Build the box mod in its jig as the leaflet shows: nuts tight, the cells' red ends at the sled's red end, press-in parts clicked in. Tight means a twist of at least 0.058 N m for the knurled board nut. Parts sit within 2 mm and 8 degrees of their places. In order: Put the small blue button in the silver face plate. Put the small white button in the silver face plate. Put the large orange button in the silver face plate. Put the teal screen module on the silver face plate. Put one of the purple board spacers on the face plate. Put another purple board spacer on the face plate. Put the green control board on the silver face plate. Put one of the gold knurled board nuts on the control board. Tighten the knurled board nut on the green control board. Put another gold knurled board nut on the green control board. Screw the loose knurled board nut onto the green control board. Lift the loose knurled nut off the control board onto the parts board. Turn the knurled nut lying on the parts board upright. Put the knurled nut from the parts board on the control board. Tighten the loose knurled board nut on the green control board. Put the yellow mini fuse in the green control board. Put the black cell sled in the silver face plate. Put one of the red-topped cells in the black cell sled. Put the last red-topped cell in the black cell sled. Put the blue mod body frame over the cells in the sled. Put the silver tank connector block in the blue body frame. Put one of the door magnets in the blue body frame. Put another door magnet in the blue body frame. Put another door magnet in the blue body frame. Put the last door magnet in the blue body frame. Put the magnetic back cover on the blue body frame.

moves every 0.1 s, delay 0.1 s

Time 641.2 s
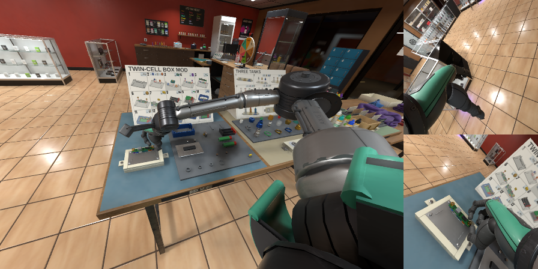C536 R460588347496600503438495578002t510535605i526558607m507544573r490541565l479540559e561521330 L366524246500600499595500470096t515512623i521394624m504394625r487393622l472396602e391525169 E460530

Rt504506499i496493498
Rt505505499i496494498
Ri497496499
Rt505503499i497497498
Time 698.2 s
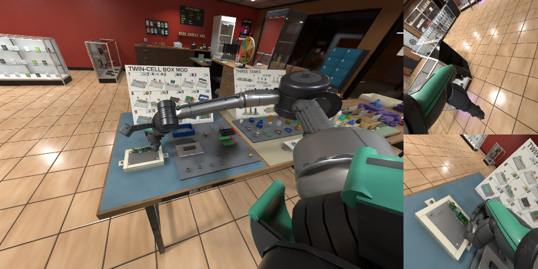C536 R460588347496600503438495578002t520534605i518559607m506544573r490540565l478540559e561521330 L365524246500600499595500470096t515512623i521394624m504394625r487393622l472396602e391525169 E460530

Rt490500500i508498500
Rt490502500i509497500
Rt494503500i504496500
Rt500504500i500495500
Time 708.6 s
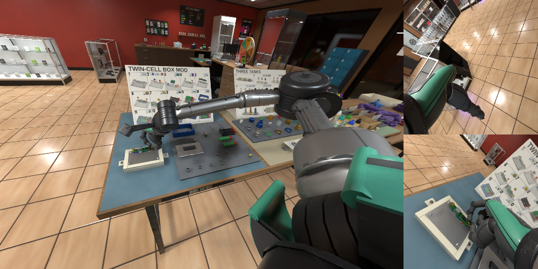C536 R460588347496600504438494578000t511538606i525554607m506544573r490540565l478540559e561521330 L366524246500600499595500470096t515512623i521394624m504394625r487393622l472396602e391525169 E460530

Rt504503499
Rt505503498i497497497
Rt505503498i496497497
Rt505503498
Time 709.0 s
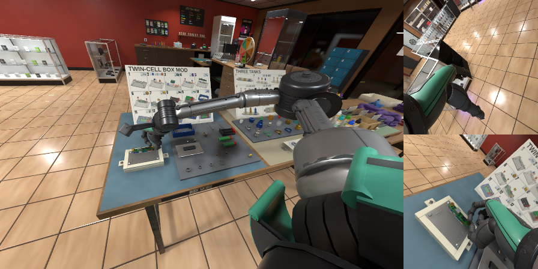C536 R460588347496600504438494578000t513537606i524554608m506544573r490540565l478540559e561521330 L365524246500600499595500470096t515512623i521394624m504394625r487393622l472396602e391525169 E460530

Rt506503498i497496498
Ri498496498
Rt505504498
hold
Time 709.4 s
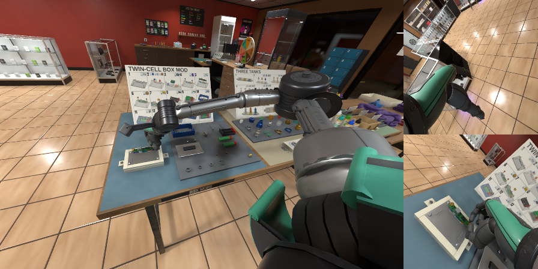C536 R460588347496600503438494578000t517536606i520556608m506544573r490540565l478540559e561521330 L366524246500600499595500470096t515512623i521394624m504394625r487393622l472396602e391525169 E460530

Rt502499499i499502499
Rt502497499i499505500
Ri499505500
Rt497498500i503503500
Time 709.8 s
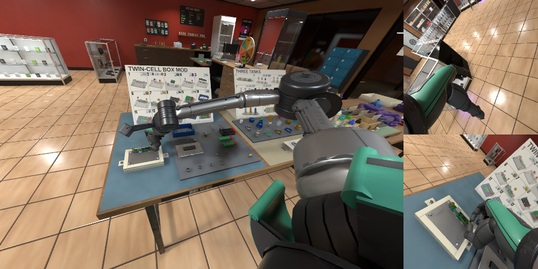C536 R460588347496600503438495578003t520534605i518559608m506544573r490540565l478540559e561521330 L365524246500600499595500470096t515512623i521394624m504394625r487393622l472396602e391525169 E460530

Rt492500500i507500500
Rt489501501i509497500
Rt492502500i506496500
Rt497504500i501495499
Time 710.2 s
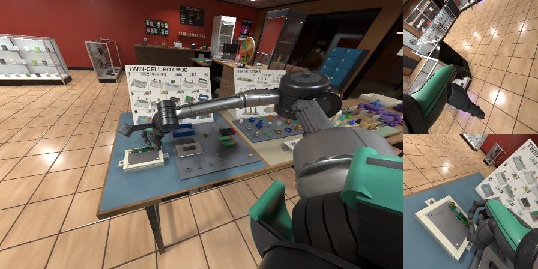C536 R460588347496600503438495578001t509535606i527558608m506544573r490540565l478540559e561521330 L366524246500600499595500470096t515512623i521394624m504394625r487393622l472396602e391525169 E460530

Rt502506499i497494499
Rt505507499i496493498
Rt505504499
hold
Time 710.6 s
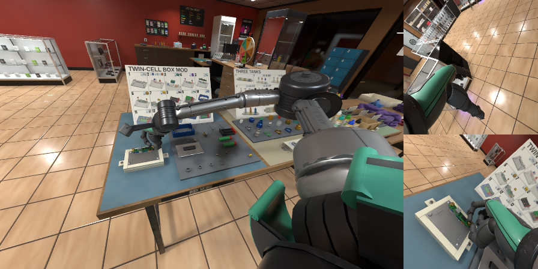C536 R460588347496600504438494578000t510538606i525554608m506544573r490540565l478540559e561521330 L366524246500600499595500470096t515512623i521394624m504394625r487393622l472396602e391525169 E460530

Rt505503498i497497497
Rt505503498i496497497
Rt506503498
Rt505503498i496496498
